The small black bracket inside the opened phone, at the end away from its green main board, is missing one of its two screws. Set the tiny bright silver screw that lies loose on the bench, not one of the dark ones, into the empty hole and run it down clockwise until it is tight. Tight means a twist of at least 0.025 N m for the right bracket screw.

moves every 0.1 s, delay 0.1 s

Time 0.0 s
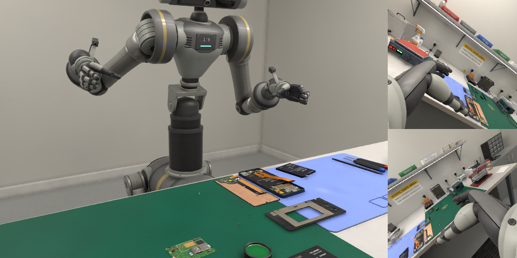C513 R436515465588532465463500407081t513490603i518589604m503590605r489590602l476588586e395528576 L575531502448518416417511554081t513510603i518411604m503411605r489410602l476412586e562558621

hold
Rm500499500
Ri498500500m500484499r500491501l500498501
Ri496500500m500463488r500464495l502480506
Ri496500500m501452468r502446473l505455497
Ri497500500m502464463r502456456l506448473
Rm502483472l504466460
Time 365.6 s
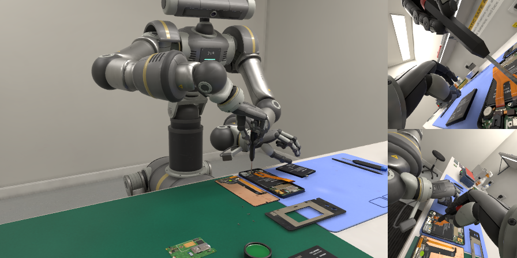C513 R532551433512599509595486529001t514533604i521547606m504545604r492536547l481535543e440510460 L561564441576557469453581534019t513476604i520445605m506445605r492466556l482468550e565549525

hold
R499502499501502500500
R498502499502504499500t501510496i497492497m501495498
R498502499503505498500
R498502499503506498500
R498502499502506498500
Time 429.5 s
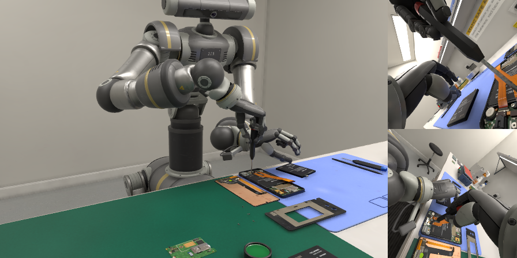C513 R533551435513599500596487525002t514533604i521548606m505546605r492536547l481535543e440527466 L561564441576557469453582534019t513476604i520445605m506445605r492466556l482468550e548561536

hold
hold
hold
Rt498508498i499494498
Rt498506498i499495498m499496498
hold
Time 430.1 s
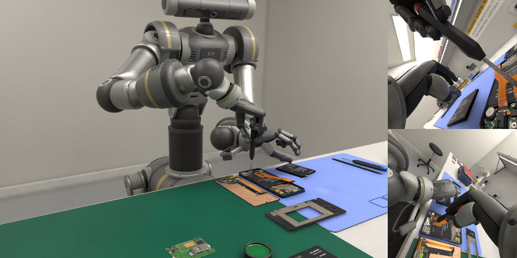C513 R533551435513599500596487525002t513532604i521548606m505546605r492536547l481535543e440527466 L561564441576557469453582534019t513476604i520445605m506445605r492466556l482468550e548561536

hold
Rm500497498
Rt501507498i498494498
hold
hold
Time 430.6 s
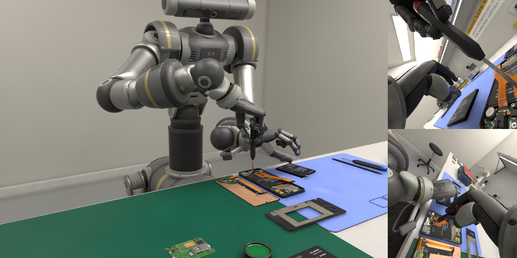C513 R533551435513599500596487525002t513532604i521547606m504546605r492536547l481535543e440527466 L561564441576557469453582534019t513476604i520445605m506445605r492466556l482468550e548561536

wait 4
Rt500508498
hold
Ri498493498m500496499
Rt500508497
hold
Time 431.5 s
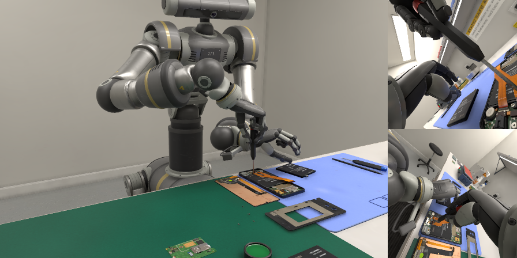C513 R533551435513599500596487525002t513532604i521547606m504546605r492536547l481535543e440527466 L561564441576557469453582534019t513476604i520445605m506445605r492466556l482468550e548561536

Rt500509497m500496498
hold
hold
hold
Rt500510496
Rm501495497
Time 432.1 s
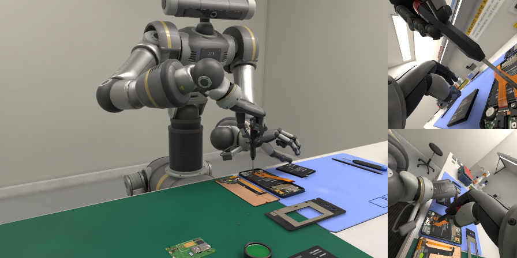C513 R533551435513599500596487525002t513532604i521547606m504546605r492536547l481535543e440527466 L561564441576557469453582534019t513476604i520445605m506445605r492466556l482468550e548561536

Ri497493497
hold
hold
hold
hold
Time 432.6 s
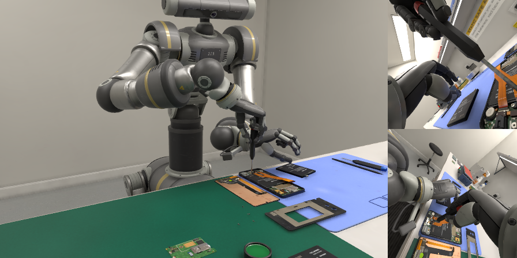C513 R533551435513599500596487525002t513532604i521548606m505546605r492536547l481535543e440527466 L561564441576557469453582534019t513476604i520445605m506445605r492466556l482468550e548561536

hold
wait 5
Rt500511496i498491497
Rt500512496
hold
Rm499494497
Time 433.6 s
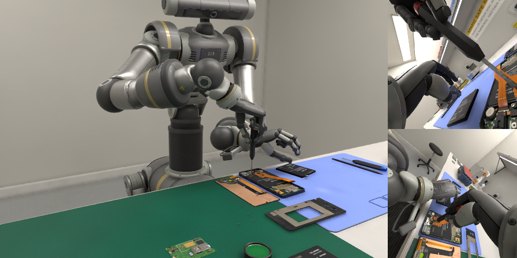C513 R533551435513599500596487525002t514533604i521548606m506546605r492536547l481535543e440527466 L561564441576557469453582534019t513476604i520445605m506445605r492466556l482468550e548561536

hold
hold
hold
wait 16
Rt499511495
hold
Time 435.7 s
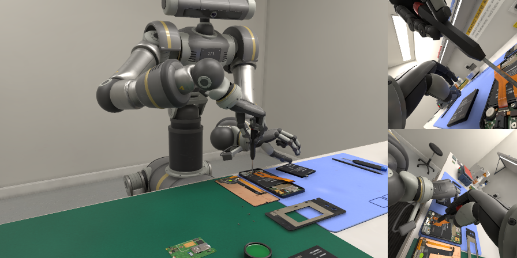C513 R533551435513599500596487525001t513533604i521547606m505546605r492536547l481535543e440527466 L561564441576557469453582534019t513476604i520445605m506445605r492466556l482468550e548561536

hold
hold
R500500501500503500500t501512496
R500501501500505501500
R500501501499506502500
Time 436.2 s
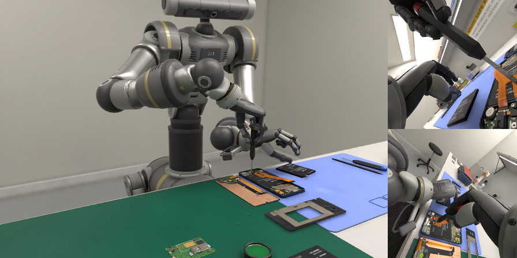C513 R533551435513599500596487523001t513533603i521547606m505546605r492536547l481535543e440527466 L561564441576557469453582534019t513476604i520445605m506445605r492466556l482468550e548561536

R501500501499506502500
R500500501500504501500
R500500500
hold
hold
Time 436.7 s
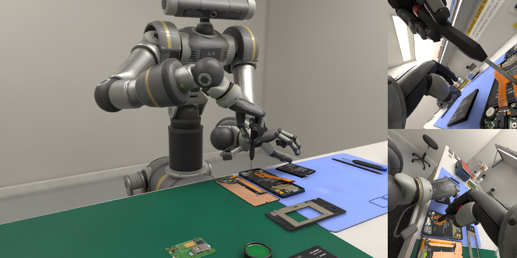C513 R533551436511599498598490515001t513533604i521547606m505546605r492536547l481535543e439527466 L561564441576557469454582534019t513476604i520445605m506445605r492466556l482468550e548561536

hold
hold
R501500500
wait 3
R500499500
hold
hold
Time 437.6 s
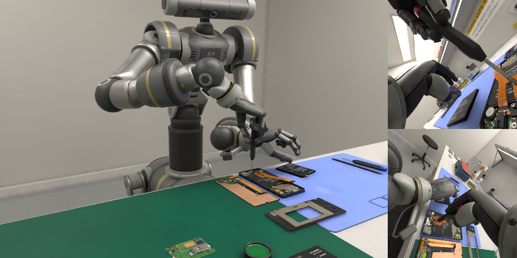C513 R533551436511599498598490516001t513533604i521547606m505546605r492536547l481535543e439527466 L561564441576557469453582534019t513476604i520445605m506445605r492466556l482468550e548561536

hold
hold
R501500501
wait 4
R499500500
R499501499
hold
